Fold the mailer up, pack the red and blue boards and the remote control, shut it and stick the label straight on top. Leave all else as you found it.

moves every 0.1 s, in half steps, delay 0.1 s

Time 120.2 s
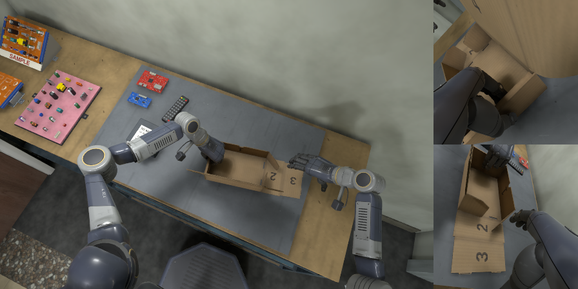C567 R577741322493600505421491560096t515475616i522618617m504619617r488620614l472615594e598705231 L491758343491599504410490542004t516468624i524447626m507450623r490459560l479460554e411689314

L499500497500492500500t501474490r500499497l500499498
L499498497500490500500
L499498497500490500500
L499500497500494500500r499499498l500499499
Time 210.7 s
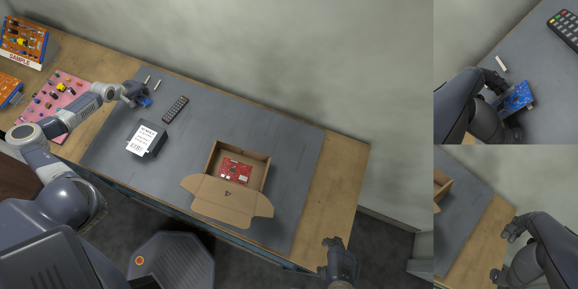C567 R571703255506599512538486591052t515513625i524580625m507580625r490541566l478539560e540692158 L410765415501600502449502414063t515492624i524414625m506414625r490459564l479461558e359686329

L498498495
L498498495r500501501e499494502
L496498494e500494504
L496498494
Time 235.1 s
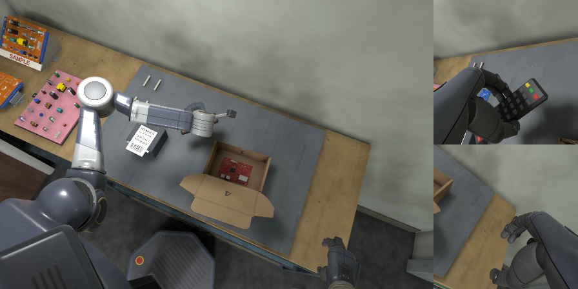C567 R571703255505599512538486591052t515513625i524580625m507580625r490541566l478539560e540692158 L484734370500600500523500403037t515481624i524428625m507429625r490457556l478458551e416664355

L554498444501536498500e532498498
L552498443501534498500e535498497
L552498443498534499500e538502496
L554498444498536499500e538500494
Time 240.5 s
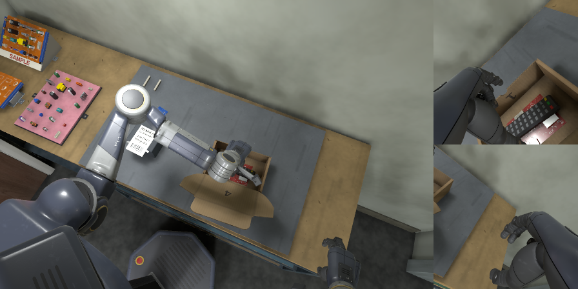C567 R571703255505599513538486591052t515513625i524580625m507580625r490541566l478539560e540692158 L519737336500600500450500413072t515512623i515394624m506456576r490460566l479461560e438666351

L488498506500504500500t500487502i500507502
L468500520500516500500t500483500i500512502
L448500535500528500500t500484497i500512501
L433500541500532500500t500489492i500512495e400484518
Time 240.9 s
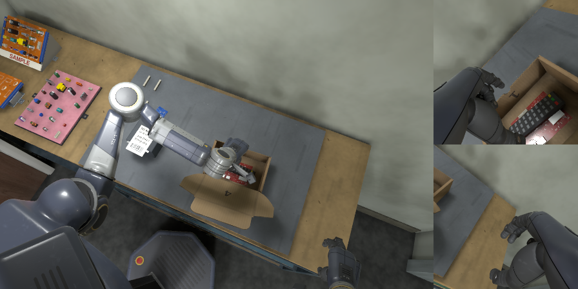C567 R572703255505599513538486591052t515513625i524580625m507580625r490541566l478539560e540692158 L513737340500600500440500420050t515496623i516405626m506457574r490460566l479461560e428665353

L430500544500534500500t500495494i500511490e393480510
L430502544500536500500t500498495i500506492e393484501
L432502545500536500500t500498497i500503496e390484493
L433500543498536499500t500491496i500507501m500500498r500500498l500500499e403476484
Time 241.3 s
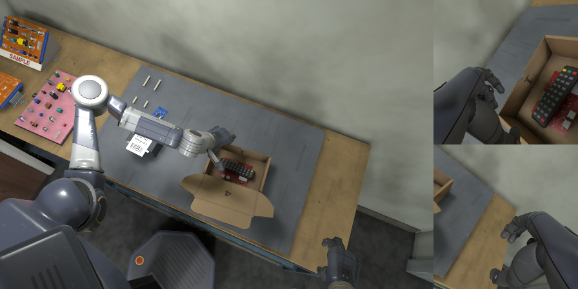C567 R571703255506599513538486591052t515513625i524580625m507580625r490541566l478539560e540692158 L498737350500600500421500439039t515491616i516416617m506457574r490460566l479461560e404661354

L433502543498536499500t500498499i500502500m500499500r499500500l500499500e417470478
L433500543500536500500t500494499i500506499m500500498r500500498l500500499
L433502543500534500500t501492499i501509497m500500497r500500497l501500497
L437500543500532500500t501489498i501511497l501500497
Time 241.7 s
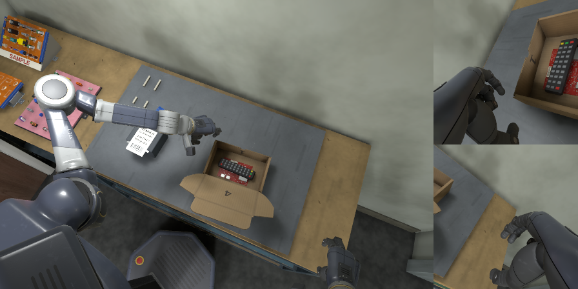C567 R571703255505599513538486591052t515513625i524580625m507580625r490541566l478539560e540692158 L483738360500600499408500461028t516483614i516423616m506457572r490460564l479461558e387654349

L440500542502532501500t500494498i500506498m500500497r500500497e433542478
L439502539500534500500t499510500i499489499m500500503r500500502l500500502e429580477
L433502541500536500500m500500504r500499503
L433500543500538500500i499490500
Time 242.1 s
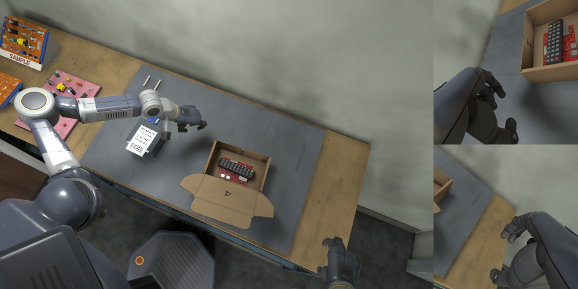C567 R571703255505599512538486591052t515513625i524580625m507580625r490541566l478539560e540692158 L469738369500600500401500485031t515485613i515420614m506457573r490460564l479461558e372667343

L433500543500538500500r500500502l500500502
L433502543502538501500t499501500l500500501e489540490
L433502543502536501500t500501500e499526497
L433502543502536501500e507520503
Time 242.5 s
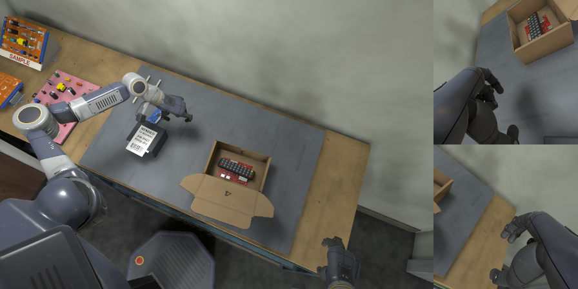C567 R571703255505599512538486591052t515513625i524580625m507580625r490541566l478539560e540692158 L455739379500600500401500513037t515489613i515417614m506457574r490460566l479461560e368677340

L433502543500536500500e515514510
L433500543500536500500e522506515
L434502544502536501500e530504521
L435512542501536503500e539506525
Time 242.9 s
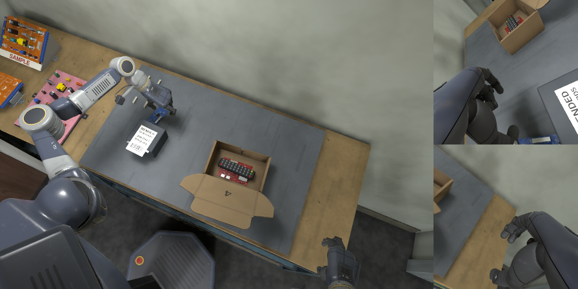C567 R571703255506599512538486591052t515513625i524580625m507580625r490541566l478539560e540692158 L440739390501600500408501539037t515490613i515417614m506457574r490460566l479461560e372679342

L440526537499532502500e543508525
L456552526500522500500e541522522
L475576515502514501500e536536513
L488578506e530538508
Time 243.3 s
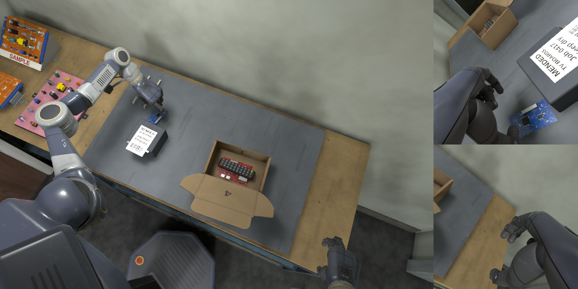C567 R571703255506599512538486591052t515513625i524580625m507580625r490541566l478539560e540692158 L430751396501600499417501555037t515490613i515417614m506457574r490460566l479461560e380684346

L496564500e522530504
L499536497
hold
hold
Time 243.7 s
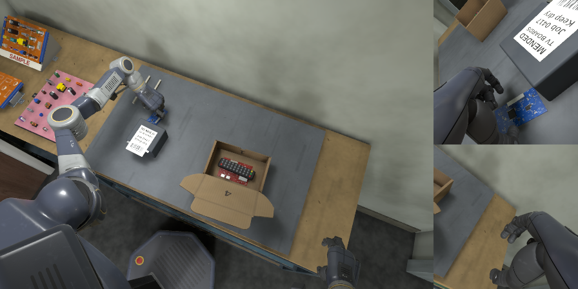C567 R571703255506599512538486591052t515513625i524580625m507580625r490541566l478539560e540692158 L430760396500600500417500556037t515490613i515417614m506457574r490460566l479461560e383689346

hold
hold
hold
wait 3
L502514496500502500500t500496497i500502499
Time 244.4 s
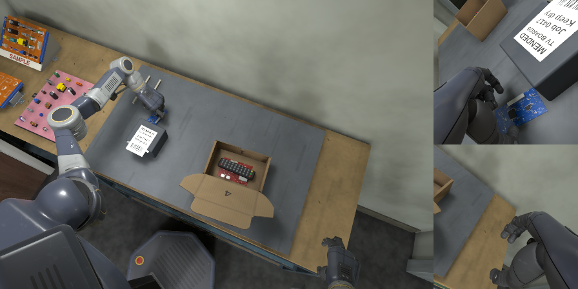C567 R571703255506599512538486591052t515513625i524580625m507580625r490541566l478539560e540692158 L430759396500600500417500555037t515490613i515417614m506457574r490460566l479461560e383688346

L502528496t500491499i501508499m500500499r500500499l500500499
L500530496500502500500t500498497i500503495m500499500r499500500l501500500
L499526497t501495500i501506499m500500499r500500499l500500499
L499522497t501486497i502513497m500500497r500500497l500500498
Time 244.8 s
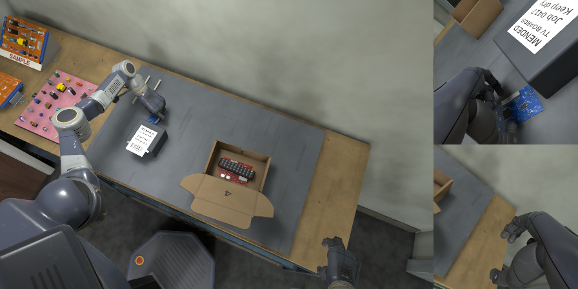C567 R571703255506599512538486591052t515513625i524580625m507580625r490541566l478539560e540692158 L430766396500600500418500557030t515484611i516423611m506456574r490460566l479461559e385692346

L499514497t500499500i500500499m500501500r500499500l500500501
L499512497t500496499i500504497m500500499r500499499l500500499
L499512497t500509497i499490497m500500502r500500502l500500501
Lt500507497i500494498
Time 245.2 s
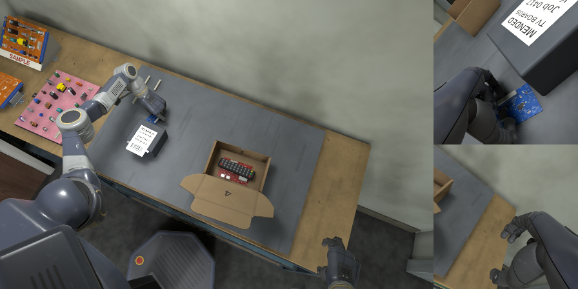C567 R571703255506599512538486591052t515513625i524580625m507580625r490541566l478539560e540692158 L430769396500600500418500557021t515478609i516427609m506457573r490459565l478461558e387693346

Lt500509498
Li500498500
Lt500506500
hold
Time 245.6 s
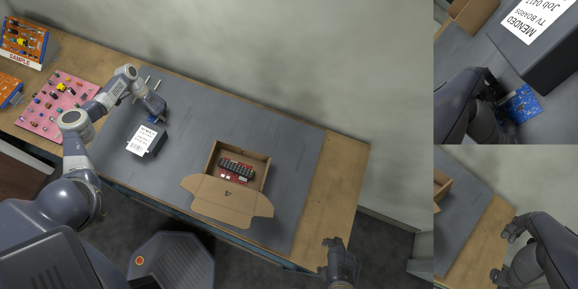C567 R571703255505599512538486591052t515513625i524580625m507580625r490541566l478539560e540692158 L431769395500600500418500557031t515485607i516421608m506457574r490460566l478461559e387694346

L496498500t501506502i499498503
L496492500t501506503
L496490500t501505503
L496492500t499499502i500500501
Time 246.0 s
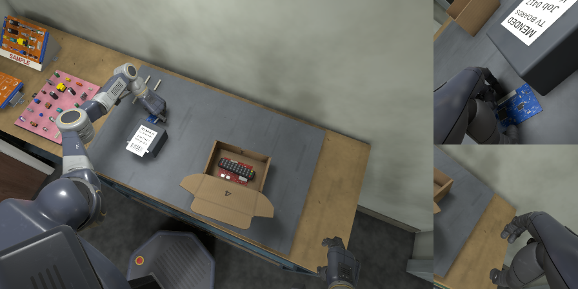C567 R571703255505599512538486591052t515513625i524580625m507580625r490541566l478539560e540692158 L430768396500600500418500557038t516491610i515419611m506457574r490460566l478461559e386693346

L496496500t499496500
L498502499
L499506497
L499506497t500499500
